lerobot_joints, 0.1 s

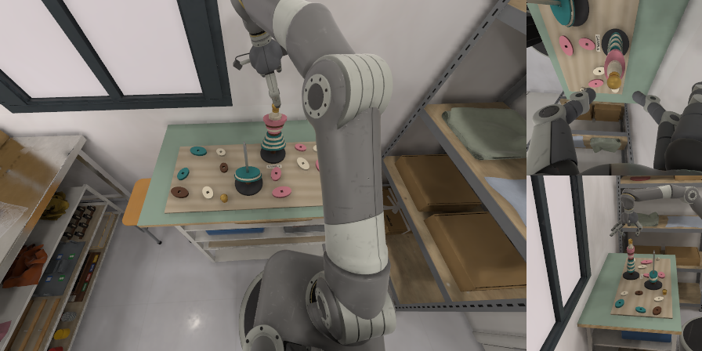R joints -21 37 16 57 -61 113 -18, 647 252 338, 7 -26 -96, 96 26 0, 64, tips 0 -45 176, 30 125 157, 0 43 178, -30 125 156. Torso joints 751. Base. Camera 10 171 769, 55 11 -83, 19 -98 0
{"j1.pos": -21.2, "j2.pos": 36.6, "j3.pos": 15.9, "j4.pos": 57.3, "j5.pos": -61.0, "j6.pos": 113.1, "j7.pos": -17.9, "grip.pos": 42, "thumb_x.pos": 0.0, "thumb_y.pos": -44.7, "thumb_z.pos": 175.9, "index_x.pos": 30.3, "index_y.pos": 124.8, "index_z.pos": 156.8, "middle_x.pos": 0.0, "middle_y.pos": 42.7, "middle_z.pos": 177.7, "ring_x.pos": -30.3, "ring_y.pos": 125.1, "ring_z.pos": 156.5, "t1.pos": 751.5, "forward.pos": 0.0, "left.pos": 0.0, "turn_left.pos": 0.0}

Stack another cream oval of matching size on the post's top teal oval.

{"j1.pos": -14.1, "j2.pos": 35.6, "j3.pos": 16.9, "j4.pos": 61.0, "j5.pos": -55.9, "j6.pos": 106.0, "j7.pos": -20.8, "grip.pos": 43, "thumb_x.pos": 0.0, "thumb_y.pos": -44.8, "thumb_z.pos": 176.0, "index_x.pos": 30.3, "index_y.pos": 124.1, "index_z.pos": 157.4, "middle_x.pos": 0.0, "middle_y.pos": 42.2, "middle_z.pos": 177.8, "ring_x.pos": -30.3, "ring_y.pos": 125.0, "ring_z.pos": 156.6, "t1.pos": 751.3, "forward.pos": 0.0, "left.pos": 0.0, "turn_left.pos": 0.0}
